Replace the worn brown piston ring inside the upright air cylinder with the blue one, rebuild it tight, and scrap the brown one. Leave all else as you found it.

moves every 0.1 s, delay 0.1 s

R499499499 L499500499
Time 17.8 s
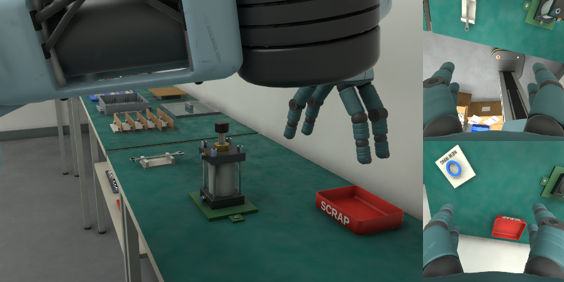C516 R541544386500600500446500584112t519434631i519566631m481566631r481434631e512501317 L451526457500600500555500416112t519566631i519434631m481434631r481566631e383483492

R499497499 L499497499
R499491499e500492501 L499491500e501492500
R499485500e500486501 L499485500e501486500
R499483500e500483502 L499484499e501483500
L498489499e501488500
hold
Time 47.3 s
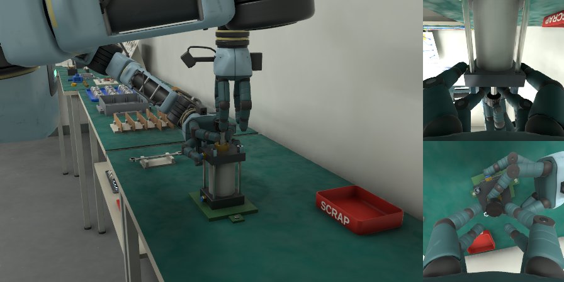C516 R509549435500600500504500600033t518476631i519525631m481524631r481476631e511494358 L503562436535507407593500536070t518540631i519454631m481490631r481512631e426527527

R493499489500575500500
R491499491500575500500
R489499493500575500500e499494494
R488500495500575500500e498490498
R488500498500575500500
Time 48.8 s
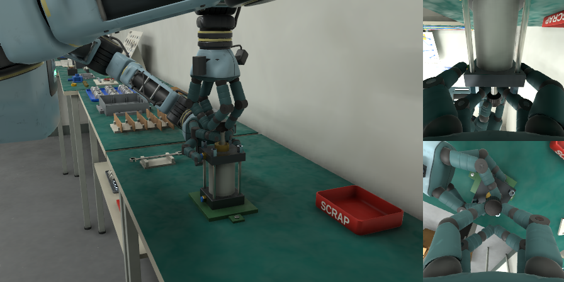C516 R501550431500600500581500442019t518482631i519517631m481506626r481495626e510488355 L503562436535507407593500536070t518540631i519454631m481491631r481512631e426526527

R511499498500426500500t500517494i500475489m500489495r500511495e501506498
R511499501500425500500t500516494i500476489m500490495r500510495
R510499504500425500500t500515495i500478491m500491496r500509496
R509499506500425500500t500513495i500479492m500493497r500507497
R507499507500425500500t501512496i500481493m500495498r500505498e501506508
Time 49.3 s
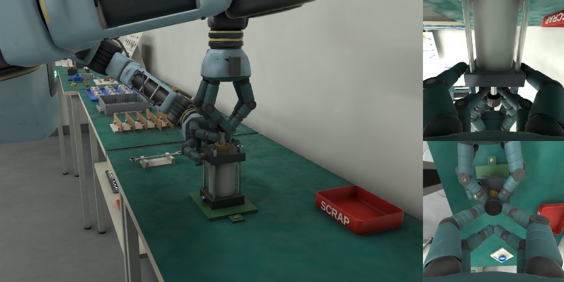C516 R506550431500600500592500540019t518482631i519518631m481506627r481495627e511491355 L503562436536507407593500536070t518540631i519454631m481490631r481511631e426527527

R505499509500425500500t501511496i500482493m500496498r500504498e501505509
R503499510500425500500t500510497i500484494m500497499r500503499e501506511
R500499511500425500500t500509497i500485494m500498499r500502499e501506512
R497499511500425501500t500508498i500485495m500499500r500501500e501507512
R495499511500425500500i500486495e500505512
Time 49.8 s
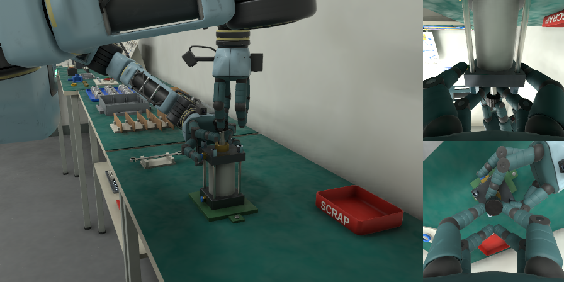C516 R509549435500600500508500600020t519483631i519519631m481507628r481494627e511494358 L503562436535507407593500536070t518540631i519454631m481490631r481511631e426527527

R493500509500424500500t500507498m500500499r500499500e500506512
R490500508500424500500i500488496m500501500e500505509
R488499506500424500500t500506498i500489496m500502500r500498500e500505508
R487500503500425500500i500489497m500502501r500498501e500505506
R487500500500425500500i500488496m500501500r500499500e500504504
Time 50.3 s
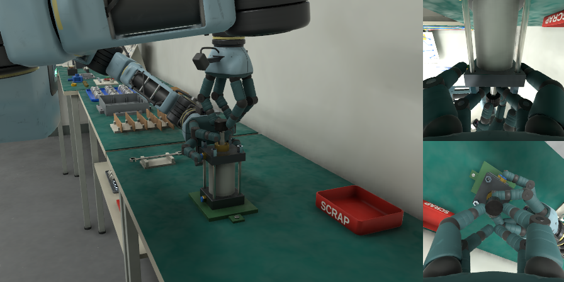C516 R507549439500600500416500554021t518482631i519519631m481508628r481493628e511496363 L503562436535507407593500536070t519540631i519454631m481490631r481511631e426526527

R487500498499425500500t500507497i500486495m500498499r500502499e500503502
R487500495500425500500i500485495e500502501
R488500493500425500500t500508497i500484494m500497499r500503499
R490499491500425500500t501511497i500481493m500494498r500505498
R492500489500425500500t501512496i500479492m500492497r500507497
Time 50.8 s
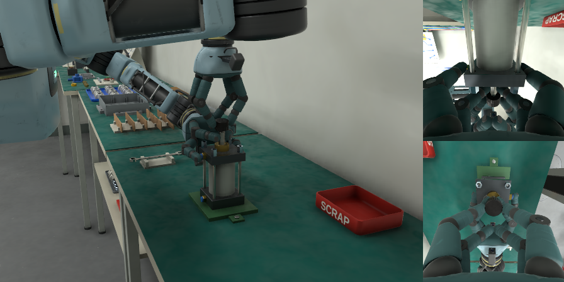C516 R501549439500600500413500451020t518482631i519519631m481508627r481493627e511497363 L503562436536507407593500536070t519540631i519454631m481490631r481511631e426527527

R494499490500438500500m500493497
R497498492500461500500t500512496i500482493m500495498r500505498
R499496495t500511497i500483494m500497499r500504499
R499495498t500510497i500484494m500498499r500503499
Ri500485495m500499499r500502499
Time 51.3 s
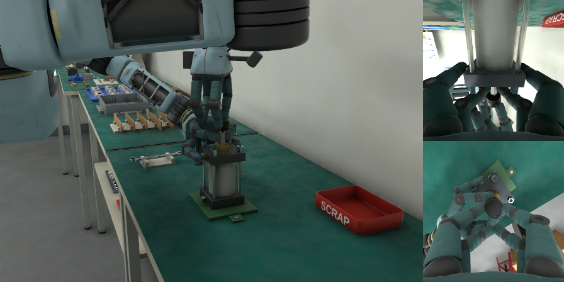C516 R499549436500600500471500404020t518482631i519518631m481506627r481494627e512499361 L503562436535507407593501536070t518540631i519454631m481490631r481511631e426527527

R499497499t500508497i500487495m500500499r500501500
Rt500507498i500488496m500501500r500499500
Ri500489496
Ri500488496
hold
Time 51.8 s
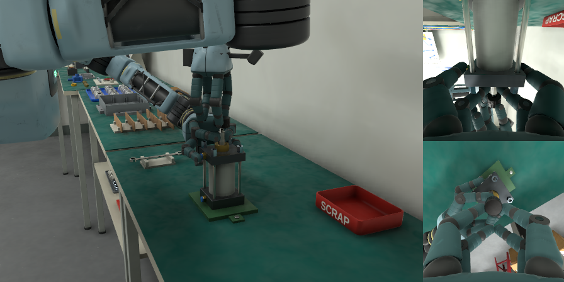C516 R499548436499600500472500404020t519482631i519518631m481508627r481493628e512499361 L503562436535507407593500536070t518540631i519454631m481490631r481511631e426527527

Lt500480497i499534495m499529483r499470482
R499496499t500508497i500487495m500499500r500501500 Lt500493500i500512500m500511496r500489496
R501494498500502499500 L500500500501499500500t500501500i500499500m500499500r500501500
R508492493500508499500e500494492 Lt500503500i500497500m500497500r500503500
R518493486500518500500t500509497i500486495m500498499r500501499e500494485 L499500500500500500500t500505500i500496500m500495499r500505499
R532498476500531500500r500502499e500497474 L499500500500501500500t500517500i500484500m500471499r500529499
R543504467500543500500e499501465 Lt500523500i500482499m500451498r500546499
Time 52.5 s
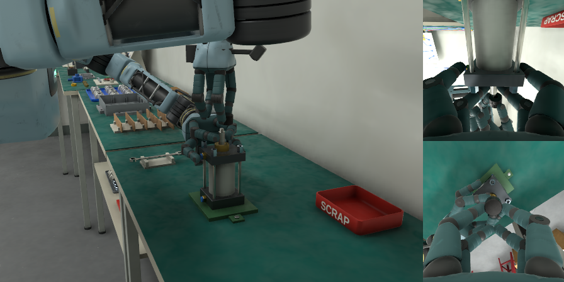C516 R502546434500600500464500407020t519482631i519518631m481508628r481493628e512497359 L503562437536507407593500536077t518543631i519450631m481486632r481514631e426526527

R551509461500551500500i500485494m500498499r500502499 Lt500516500i500487499m500459499r500540499
R555512458500555500500t500510497m500497499r500503499 Lt500504499m500475498r500524498
R556513458500556500500 Lt500496500m500491499r500509499
R556514458499557499500 Li500503501
R553518460499558499500e495507476 Li500506501
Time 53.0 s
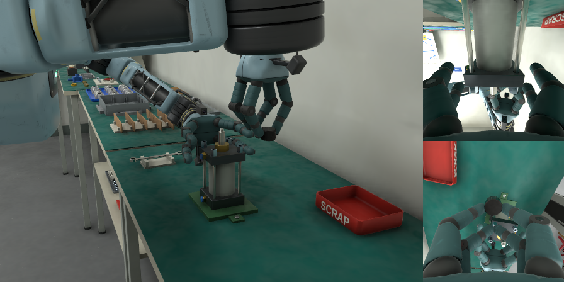C516 R522549420499600501412500452020t519482631i519518631m481507627r481494627e511499344 L503562437535507407594500535111t518561631i519434631m481442631r481558631e426527527

R548522463499558499500e496505483 Li500507500
R538532471499560499500t500509498i500486495m500499500r500501500 Li500505500
R527542479499561499500
R517551486500563499500
R511555490500562499500t500508497i500488496m500501500r500499500
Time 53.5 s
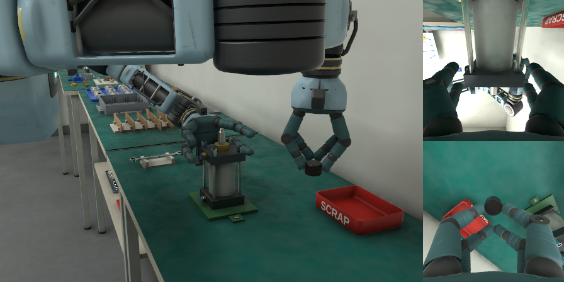C516 R541560406500600500406500535020t519482631i519518631m481508628r481493628e509503336 L503562437535507407594500535103t518559631i519441631m481440631r481559631e426527527

R507554493500557499500t500506498i500490497m500502501r500498501
R504550495500548500500t500505498i500492497m500504501r500496501e500518505
R502540497500534500500r500496501
R501530498500521500500
R500520499500510499500t500507498i501489496m500498499r500502499
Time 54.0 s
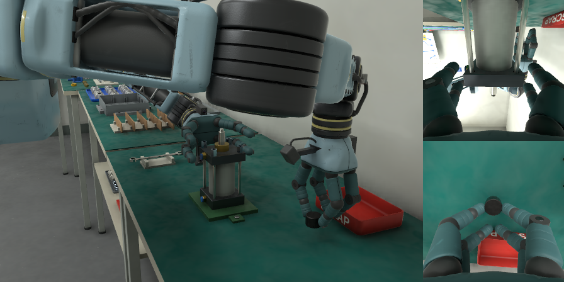C516 R545582402499600500457500590021t519481631i519519631m481510629r481490629e509512337 L503562437535507407594500535103t518559631i519441631m481440631r481559631e426526527

R499512499i500490497m500497499r500504499
Rt500502499i500497499m500499499r500501499
Rt500499500i500501500m500502501r500498501
R499500500t500496500i500503500m500505501r500494501
Rt500495500i500505500m500507501r500493501
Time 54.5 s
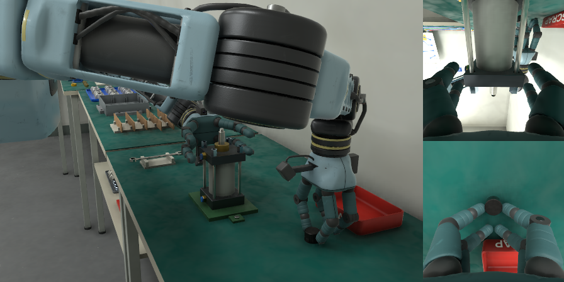C516 R545588402500600500465500594023t519481631i519519631m481510628r481491628e509514337 L503562437535507407594500535103t518559631i519441631m481440631r481559631e426526527

Rt500491500i500509500m500513502r500486502
Rt500494500i500506500m500512502r500487502
Rt500497500m500510502
Rm500506501r500494501
hold
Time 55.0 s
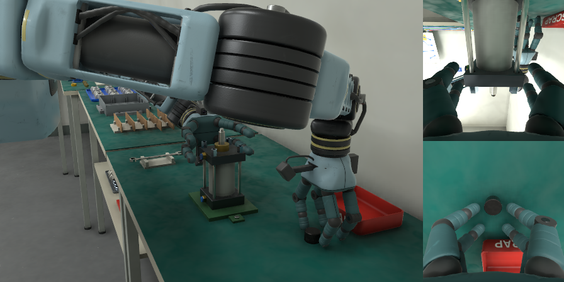C516 R545588402500600500465500594039t519472631i519527631m481523631r481476631e509514338 L503562437535507407594500535103t518559631i519441631m481440631r481559631e426526527

Rm500502500
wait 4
R499500500
hold
hold
R499493500t500506500i500495500m500495500r500505500 L497499504
R497486500 L495499511
R490475501501499499500t500506500i500495500m500495500r500505500 L491499521
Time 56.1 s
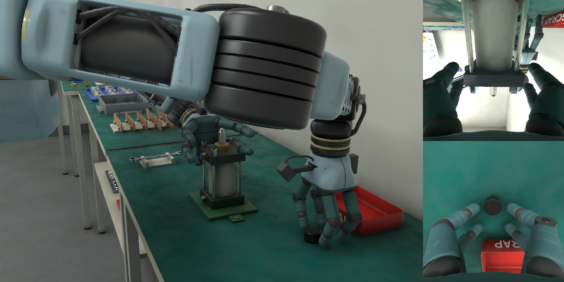C516 R545588402500600500464500593037t519474631i519527631m481526631r481474631e509514338 L503562437535507407594500535103t518559631i519441631m481440631r481559631e426526527

R481467503501498499500t500506500i500495500m500495500r500505500 L487498530502501500500t500494500i500506500m500505500r500494500
R468460504501496498500i500495500m500495500r500504500 L485494538508504501500t500488500i500512500m500511500r500488500
R458458506501494498500t500507498i500490497m500490497r500510497 L484488542515507503500t500488500i500512500m500511500
R450458507501493498500t500501500i500497500m500498500r500502500e496483486 L485480545525513506500t500488500i500511500m500511500r500489500
R445459507501493498500e497483489 L486474545533517507500t500488500i500511500m500511500r500489500
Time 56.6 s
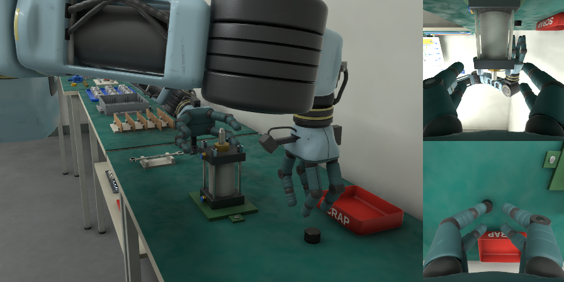C516 R537574404503600501461500592019t519483631i519518631m481518631r481482631e508509332 L498561449532514406595499532083t518549631i519450631m481449631r481550631e419519532

R443459507501493498500i500502501 L492474541539522506500t500488500i500511500m500511500r500489500
R443459508501493498500 L498477535542526503500t500488500i500511500m500511500r500489500
R444462512502492498500 L509484523543531497500t500488500i500512500m500511500r500488500
R445468517502491498500 L517489513542536492500t500488500i500512500m500512500r500488500e556456472
R449477526502491497500 L523494505541541489500t500488500i500512500m500512500r500488500
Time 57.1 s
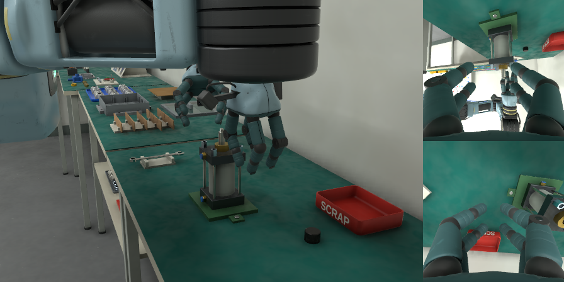C516 R514557408507600504452500588019t519483631i519517631m481517631r481483631e507503329 L495553465503561421600495500050t518531631i519465631m481464631r481535631e423499532

R454485532502493497500 L526496500539543488500t500494500i500513500m500512500r500487500
R463494535503499495500e511491540 L526497493536542488500t500494500i500506500m500511500r500494500
R472499533505506493500 L526497484532539488500i500506500m500506500r500494500
R484502525505510493500 L524496469523533490500t500497499i500504499m500504499r500496499
R492502516505511494500 L523496455515528493500t500493497i500512496m500510496r500487496
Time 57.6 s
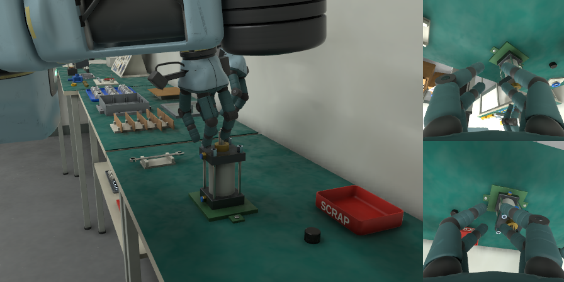C516 R497551420514599507447501585019t519483631i519517631m481518631r481483631e511498343 L505552466482593468581495441024t518519631i519479631m481479632r481521631e446485515

R497501508503508496500 L518498448508526496500t501500500i500502500m500502500r500498500
R499501503 L513500450504525498500t500502501
L506501461501522499500e520503466
L501501475500518499500
L498501487499512499500
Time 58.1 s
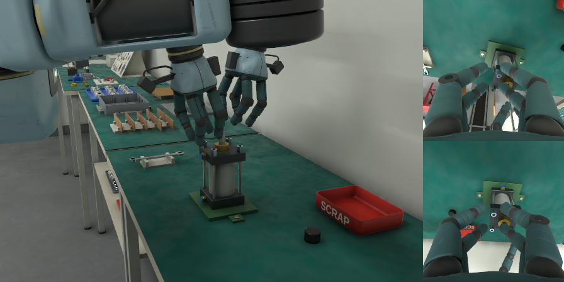C516 R496552425520598510456500590019t519483631i519517631m481518631r481483631e511498348 L512552449480597489553501415018t519518631i519483631m481483631r481517631e460484496

Li500499500r500501500
hold
hold
hold
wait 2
L499499501
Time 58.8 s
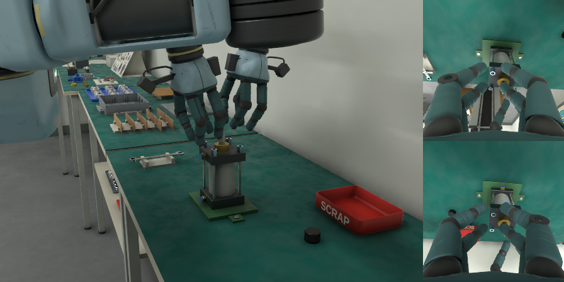C516 R496552425520598510456500590019t519483631i519517631m481518631r481483631e511498348 L512552445480597490543500410020t518518631i519482631m481482631r481518631e461484494

hold
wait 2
R499502500500503500500 L498502500500502500500
R499505501500506500500 L499506499500506500500
R498511502500512500500 L499512498500512500500
R498515503500517499500 L500516497501517500500
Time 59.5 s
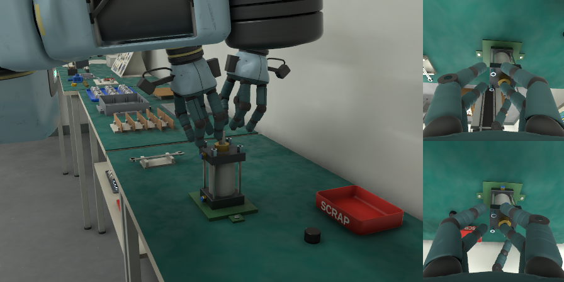C516 R496553425520598509460500592019t519483631i519517631m481518631r481483631e511498349 L512553445479597491540500408020t518518631i519482631m481482631r481518631e461484494

R498518504501521499500 L500518497501521500500
R498517504501523499500t500506500i500495500m500496500r500505500 L500518496500523500500t500495500i500505500m500506500r500495500
R498513504501520500500 L500513497500520500500
R498509503500516500500t500506500m500495500r500505500 L499509497500515500500t500495500i500505500m500506500r500495500
Ri500496500m500495500r500504500 Lt500499500i500501500m500502500r500499500
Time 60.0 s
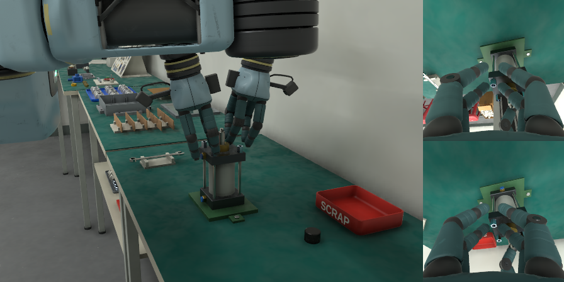C516 R495560426523597503488500599010t519488631i519514631m481515631r481486631e512501354 L513560444477597497512500401012t518514631i519486631m481487631r481514631e464489490

R499502499500499500500t500503499i500497499m500497499r500503499 L498502500500499499500t500493497i500511495m500511495r500489495
R500500495500476500500t500507497i500490496m500490496r500510496e499496484 L497500504500476499500t500486493i500521489m500522488r500478489
R502500491500452500500t500511494i500484492m500484492r500517492 L496500508500453499500t500481491i500528484m500529483r500471484
R504499489500435500500t500509496i500486494 L494499511500435500500t500486493i500521488e485488527
R506499489500428500500t500503499i500494498m500490496r500510496 L492499511500428500500t500493497i500511494m500520490r500481491e481483529
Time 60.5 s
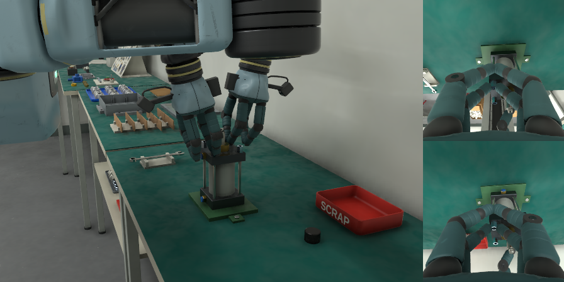C516 R496561425521597509461500592000t519495629i519506628m481511630r481490630e512501351 L512561446480598492538500408000t518506628i519496627m481490630r481510630e463489492

R508499491500426500500t500498501i500502501m500498499r500502499 L489499510500426500500t500500499i500502499m500510496r500490496e478479528
R510499493500426500500t500498501i500503501 L487499507500426500500t500505502i500494502m500503499r500498499e476476524
R512499495501426500500 L486499504499426501500e476472517
R513499498501426500500t500501499i500499499m500495498r500506498 L485499502499426501500
R513499501501425499500t500505497i500492496m500489495r500511495 L486499499499425501500t500494497i500509496m500515493r500485494
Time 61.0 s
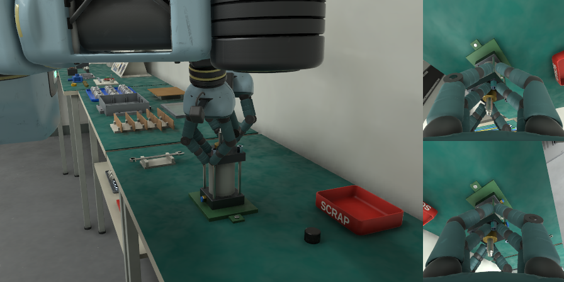C516 R500561422502597522401499512000t519492630i519509629m481512630r481489630e509502335 L508561448498598478599500488003t518511630i519492629m481489631r481512630e454479503

R512499504501429499500t500508496i500488494m500485493r500515493 L487499497500429501500t500485492i500521488m500526485r500474486
R507499504501449499500t500508496i500487494m500483492r500517492 L490499497500450500500t500482490i500526483m500532480r500469480
R503499502t500505499i500492497m500488495r500512495 Lt500486492i500521486m500531481r500470481
R500499500500491499500t500500499i500497499m500492497r500508497 Lt500492496i500513492m500523487r500478488
R498499499500503499500t500493501i500505501m500499499r500500499 L499499501500503501500t500503500i500498500m500507496r500493496
